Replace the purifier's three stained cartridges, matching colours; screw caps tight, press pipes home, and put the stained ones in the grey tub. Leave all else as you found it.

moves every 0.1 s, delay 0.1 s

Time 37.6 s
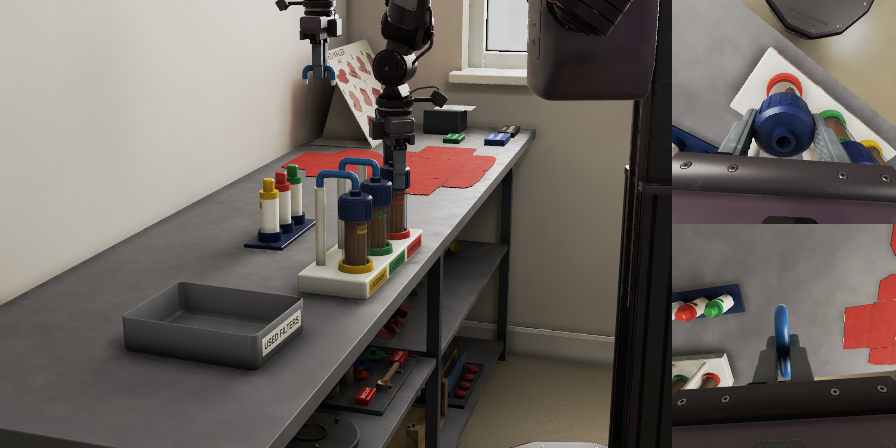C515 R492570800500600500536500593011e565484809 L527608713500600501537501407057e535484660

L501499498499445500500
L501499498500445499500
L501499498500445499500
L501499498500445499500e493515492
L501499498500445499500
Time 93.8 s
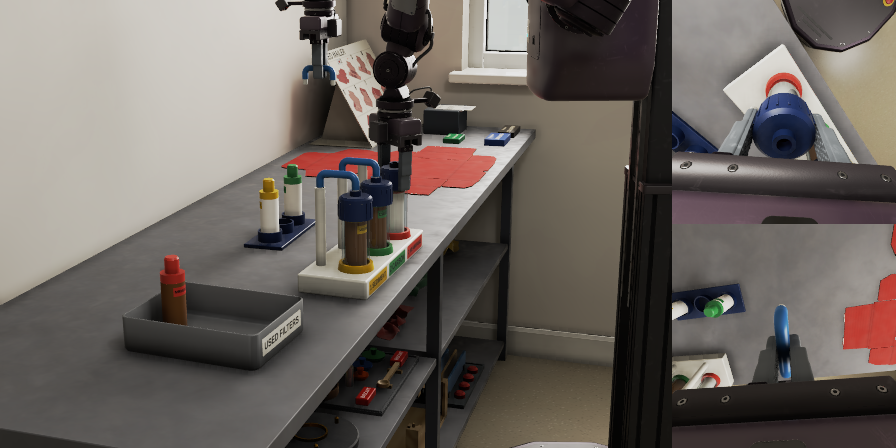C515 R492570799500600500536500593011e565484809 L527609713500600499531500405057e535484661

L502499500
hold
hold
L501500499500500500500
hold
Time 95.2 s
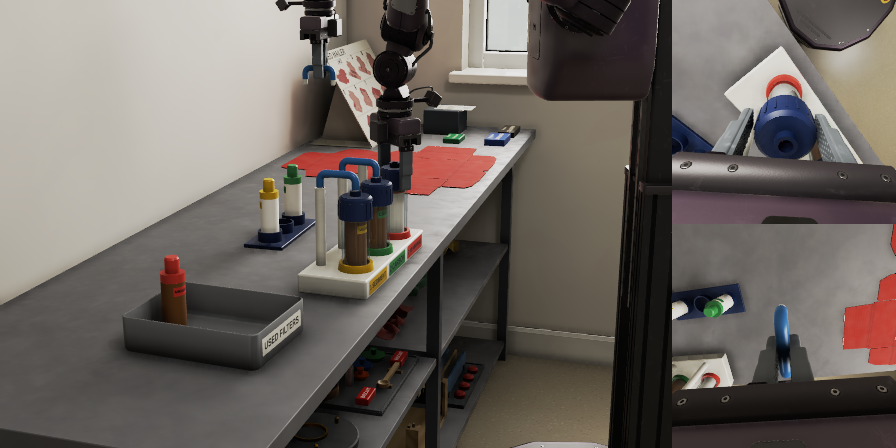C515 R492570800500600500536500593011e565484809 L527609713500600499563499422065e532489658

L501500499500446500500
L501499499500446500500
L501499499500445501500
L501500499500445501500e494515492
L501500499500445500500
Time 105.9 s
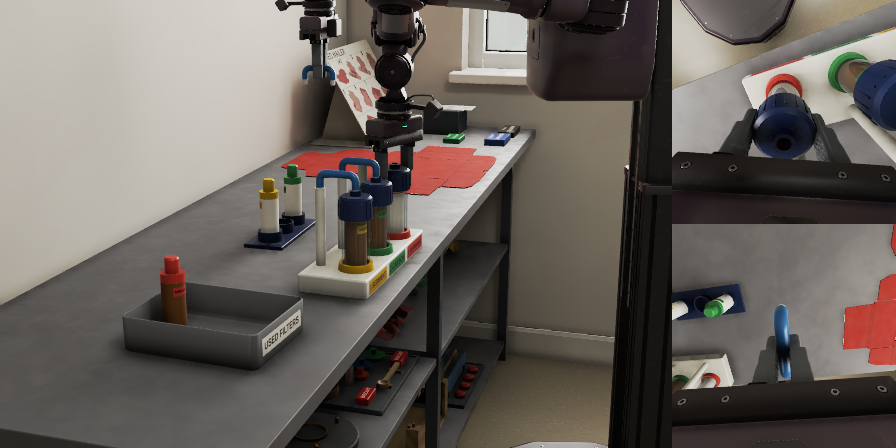C515 R492570800500600500536500593011e565484809 L527610713500600499430500428057e525512645

L502500499500543500500e501488504
L502500499500550500500
L501500499500550500500
L501500499501550500500e503485507
L501500499500551500500
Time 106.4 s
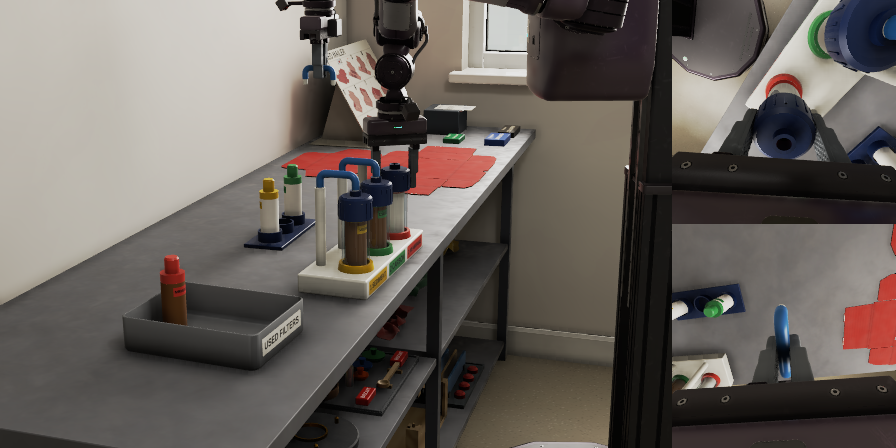C515 R492570800500600500536500593011e565484809 L527610713500600499400500500057e526505648

L501500499500551500500
L501500499500550499500
L501500499500550499500e505484510
L500500499500551499500
L500500499500551500500
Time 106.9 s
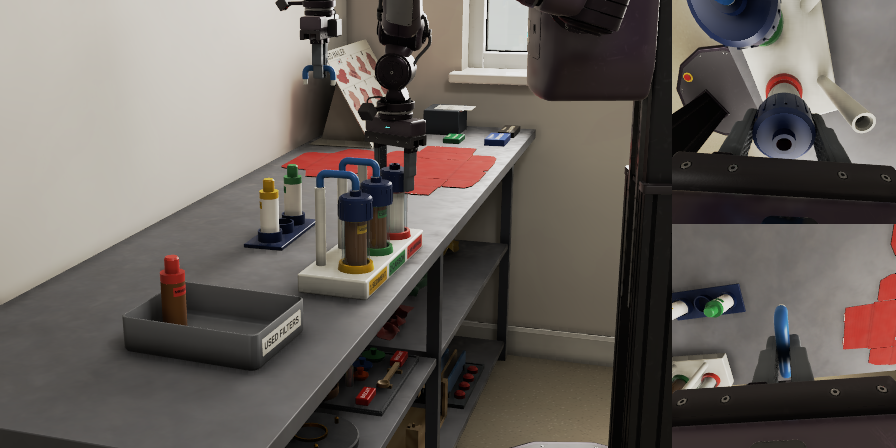C515 R492570800500600500536500593011e565484809 L527610713500600500443500582057e529496652

L500500499500550500500
L500500500500550500500e507486513
L500500500500551500500
L500500500500551500500
L500500500500550500500
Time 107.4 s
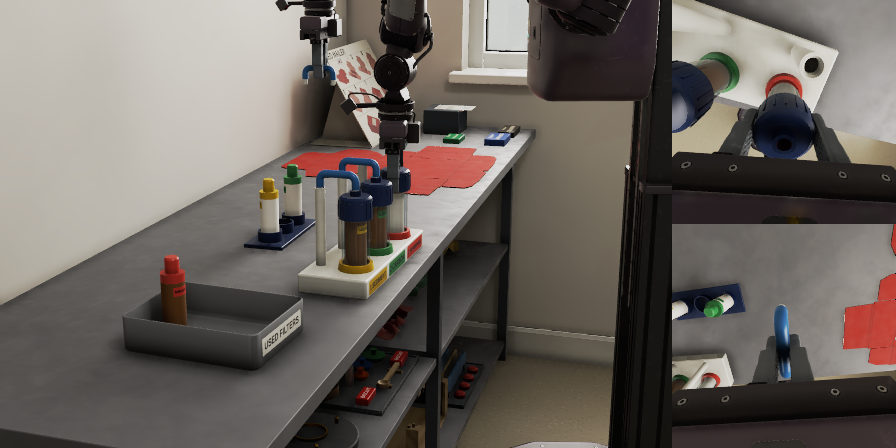C515 R492570799500600500536500593011e565484809 L527610713500600500535500594057e532489658

L500500500500550500500e504494508
L500500500500549500500e500500503
L500499500500541500500e499502500
L500499501500531500500
L501499501501524500500
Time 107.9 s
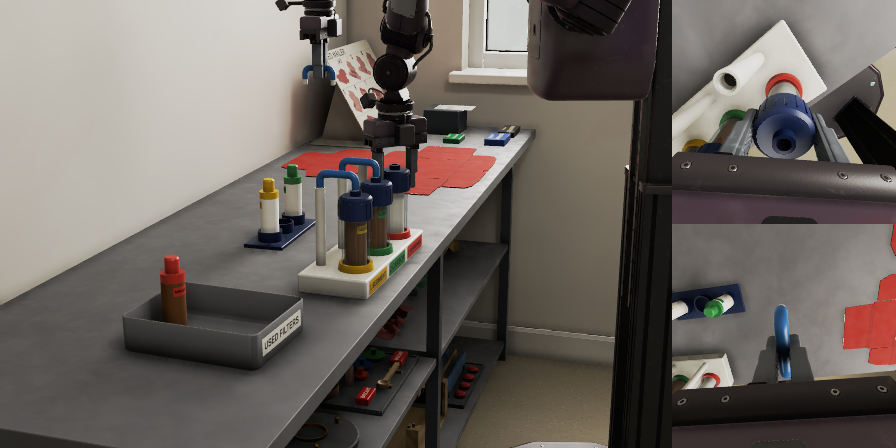C515 R492570800500600500536500593011e565484809 L527610713500600499594500535057e534487660

L501499501501520500500e499502500
L501499501501517500500e496506496
L501499501501514500500
L501499501501512500500
L501499500500511500500
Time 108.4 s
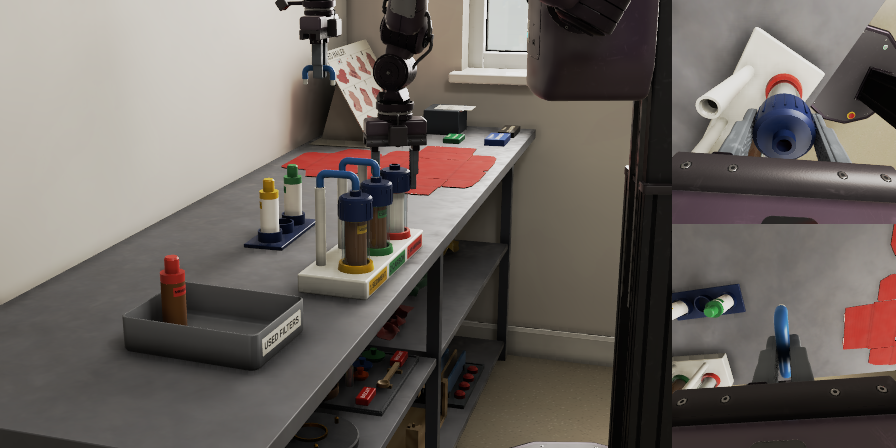C515 R492570800500600500536500593011e565484809 L527610713500600500600500507057e533487660

L501499499500508500500
hold
hold
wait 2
L501499498500504500510
L501499498500504500508
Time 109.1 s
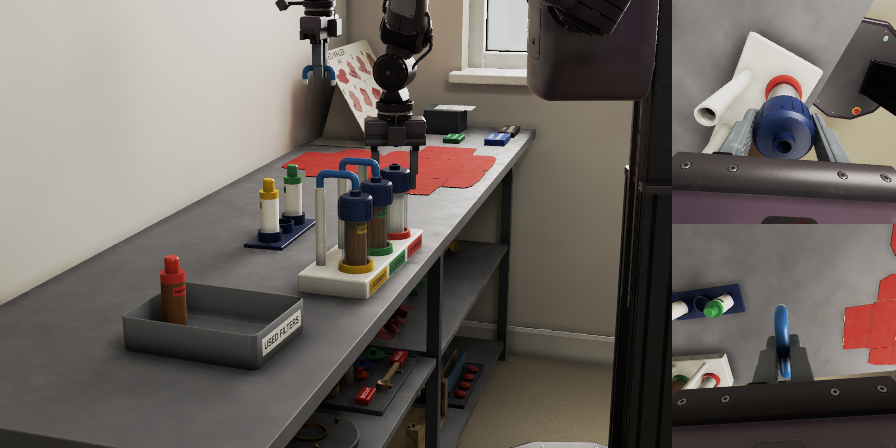C515 R492570800500600500536500593011e565484809 L527610713500600500600500501057e534487660

hold
hold
L501496499
L501490500
R502500496 L501482500
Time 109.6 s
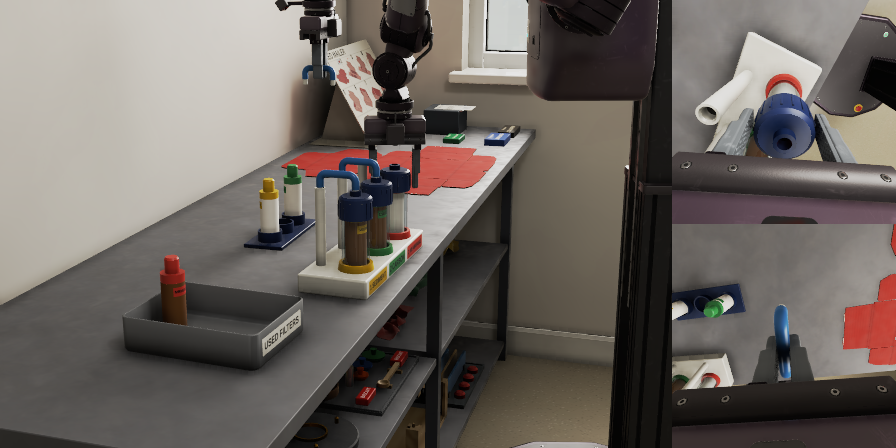C515 R492570800500600500536500593011e565484809 L527608713500600500600500498065e534485659

R504501491 L501473499
R508503481 L500466497502501500460
R512505470 L499463494504504499460
R514507461 L493466484507506498460
R516509455 L485474471510507497500
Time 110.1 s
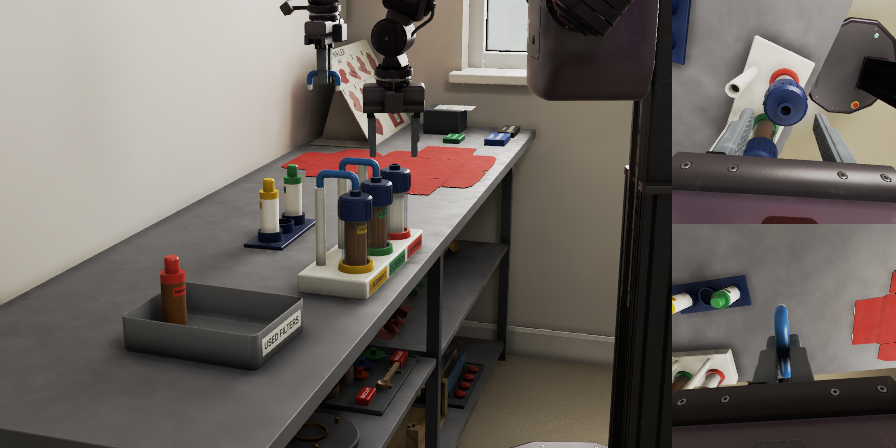C515 R496573788500600500536500593011e565484810 L525591710502600506600499492058e539475647

R517510452 L479482461510508498460e505504438
R517510452 L477487457510508498460e503519434
R516510453e488499489 L477490456509507498471e504527437
R517511453e485499486 L477490456509507498500e508529443
R518510454e483501484 L478490456509508499500e512530450
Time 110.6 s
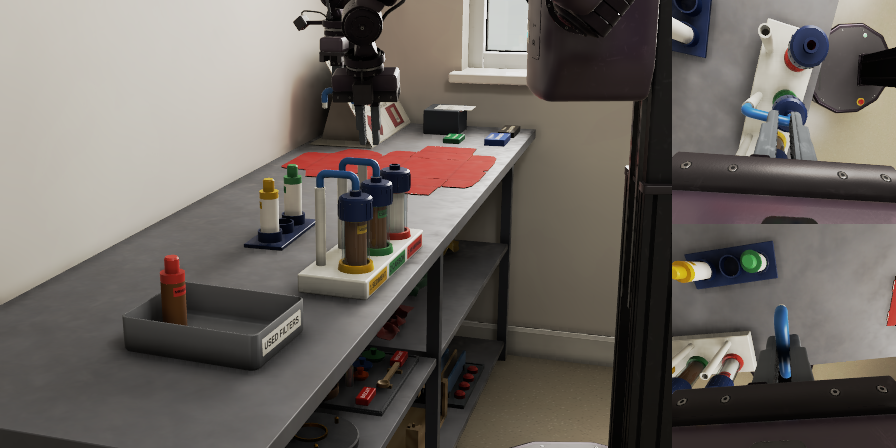C515 R504579761500600500536500593011e560485805 L512583688508597524597497478000e543484611

R518510454e482502482 L478490456509508499500e514528459
R517510453e481503479 L479490458509507499500e513518472
R517510454499501500500e480503476 L480491462508507499500e509513483
R517510455 L484492470506506499500e504511490
R517510455 L490495480504504499500
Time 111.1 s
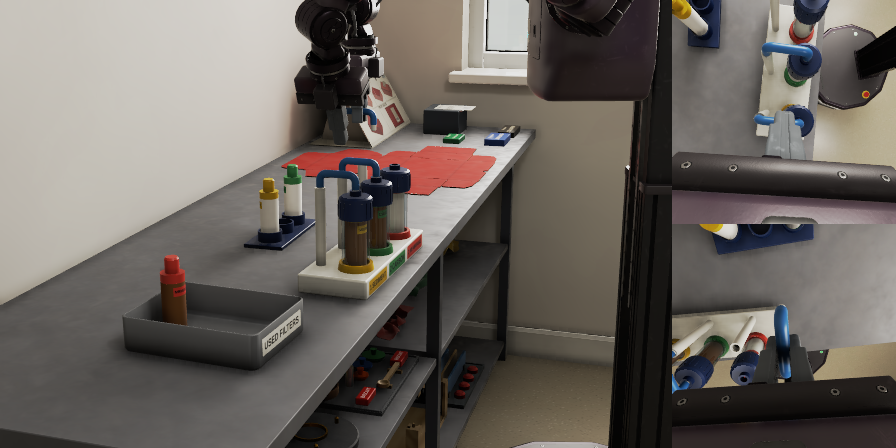C515 R513585735500600500537500593011e550486794 L500579666515591538594500465000e550494595

R516510457 L495497490
R515509461 L499498497
R512507469 L501499501500500500500
R509504480 L501499502
R505502490
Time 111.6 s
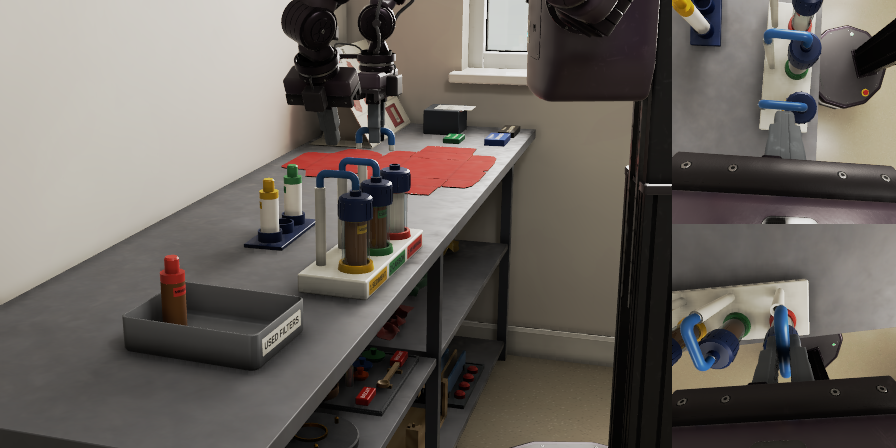C515 R519589716500600500537500593011e542489781 L499578663516591539593500463000e550495595

R503501497
hold
hold
hold
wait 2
R500499503 L502499502
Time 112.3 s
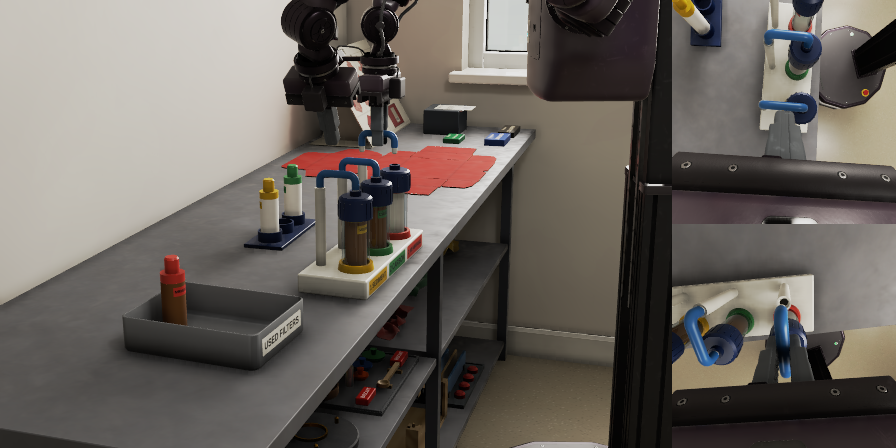C515 R520590715500600499537501593011e542489780 L499578663516591539593500463000e550495595

R500499504
L502499502
hold
hold
R502505500
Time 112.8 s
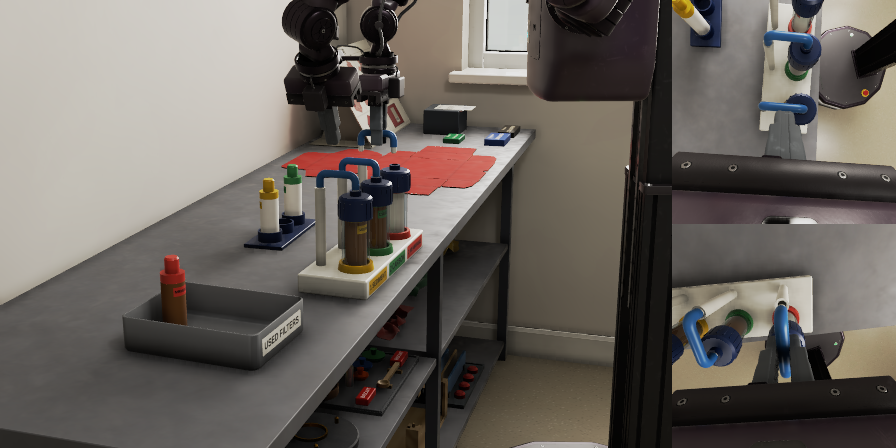C515 R520590716500600499537501593011e542489780 L499578664516591539593500463000e550495595

R503511500501500500500
R503513500 L501499501
R502512500
R501511501e497504496
R501511501
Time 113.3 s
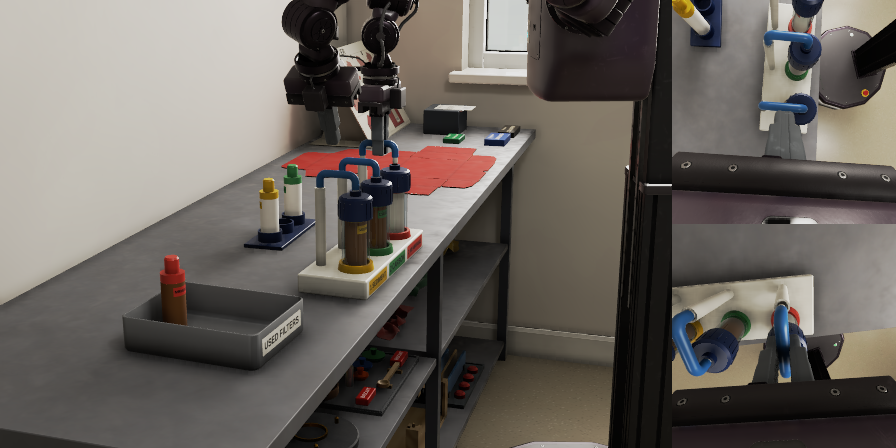C515 R520596715500600500537500593011e540492778 L499578664516591539593500463000e550494595

R501510501
R501511501
R501514501500499500500
R501517501
R501518501
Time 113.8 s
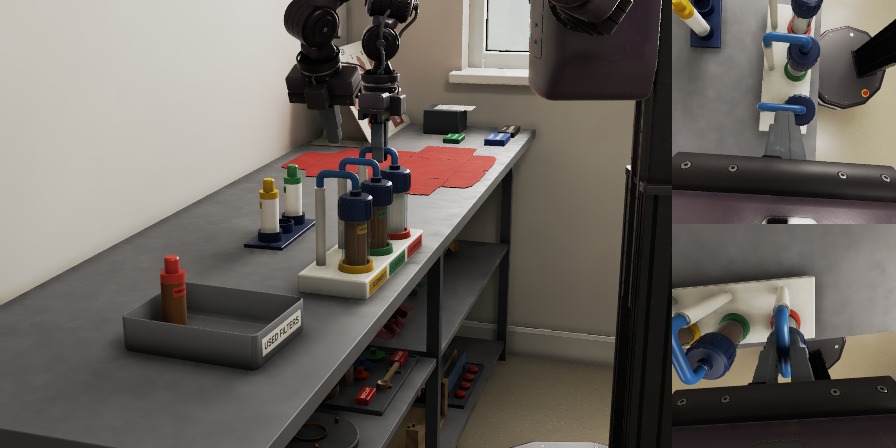C515 R520598715499600500537500593011e539493778 L500578664515591539593500463000e550494595

hold
hold
hold
R502512501
R502507501
R502502501
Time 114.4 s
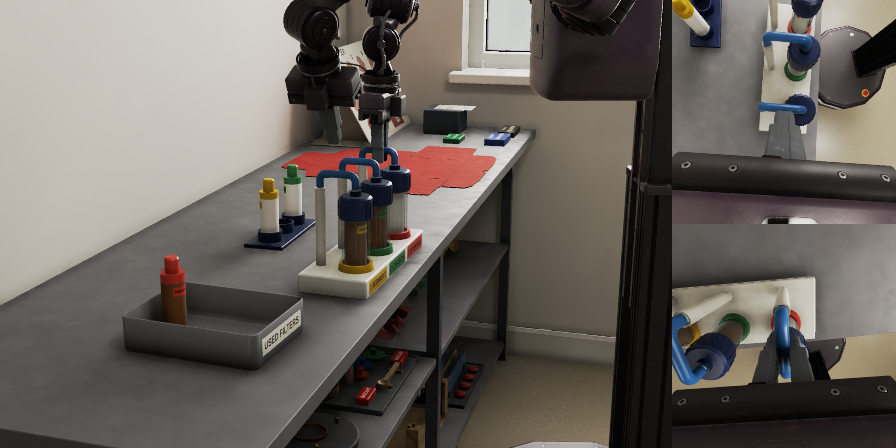C515 R520598715499600500536500593011e539493778 L499578664516591539593500463000e550495595

R502498501
R502497500
hold
hold
hold
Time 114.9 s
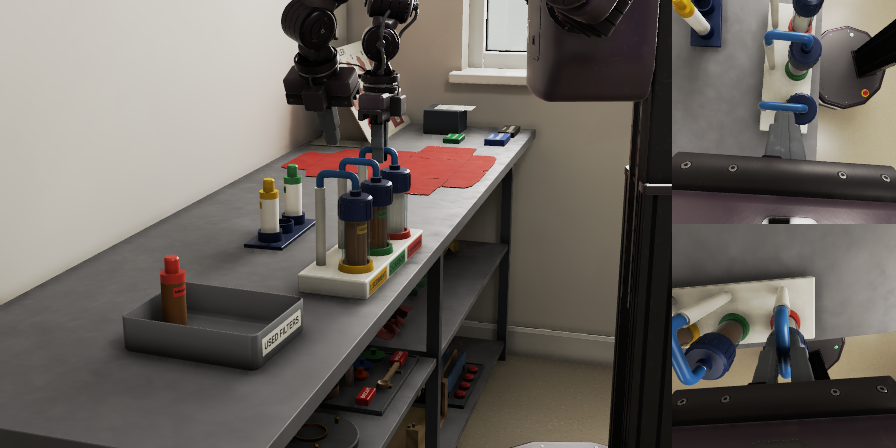C515 R520598715500600500536500593011e539493778 L499578664516591539593500463000e550495595

R502499501500500500500
hold
hold
hold
R501499501500500500500
hold
hold
hold
R501499501500500500524
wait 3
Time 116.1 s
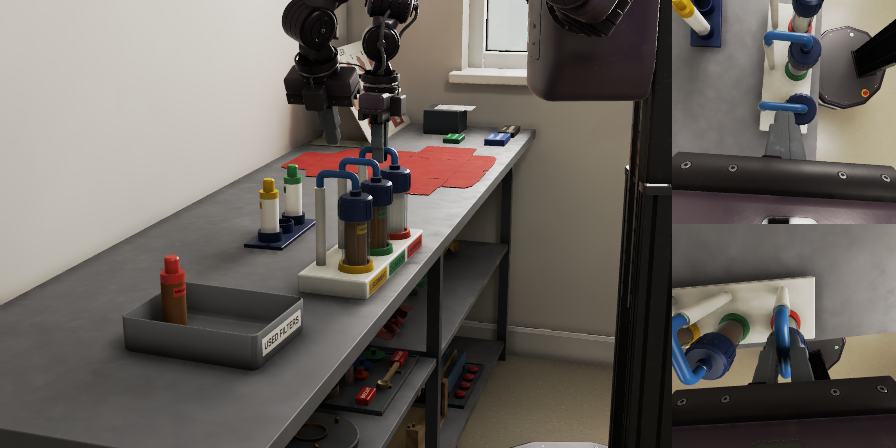C515 R520598715499600500536500593024e539493778 L499578664516591539593500463000e550494595

hold
hold
hold
R502495501
R502487500500500499500
R501476499
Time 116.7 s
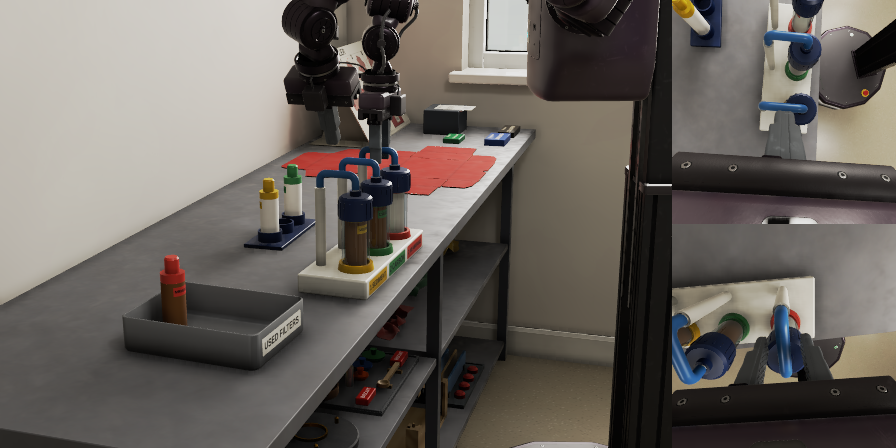C515 R520596716500600500536500593035e540492779 L499578664516591539593500463000e550494595

R499467496
R494468484
R488476467
R485485457e494495457
R484492456
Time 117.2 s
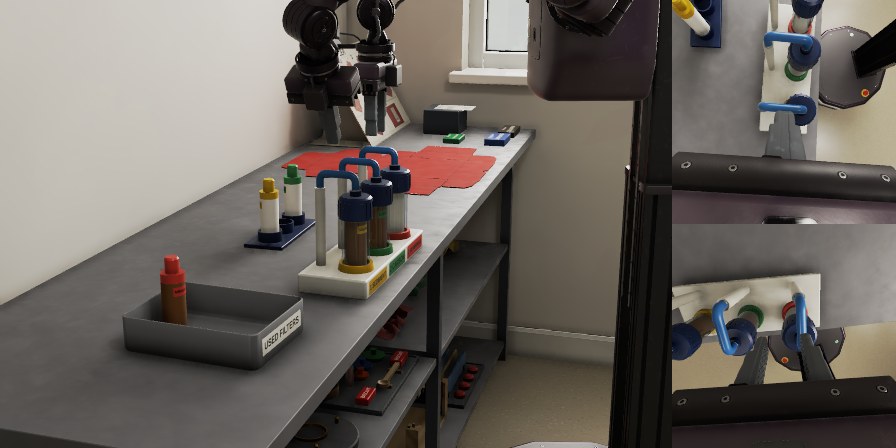C515 R516582705500600500536500593035e540486768 L499578664516591539593500463000e550494595

R487496465
R492498478
R497498491
R500499498
hold
